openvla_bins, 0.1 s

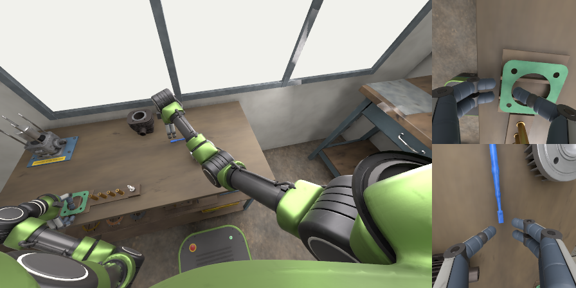R -236 -57 807, -3 72 69, 34 66 -67, 26, tips 0 -22 145, 12 21 147, -12 21 147. L -604 292 644, 0 57 82, -23 -80 55, 26, tips 0 22 129, 12 -21 131, -12 -21 130. Base. Camera 709, 0 -57 -82

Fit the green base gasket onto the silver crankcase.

128 128 128 128 128 128 54 128 128 128 128 128 128 128 128 128 128 128 128 128 128 128 48 128 126 128 128 130 128 128 130 128 128 128 128
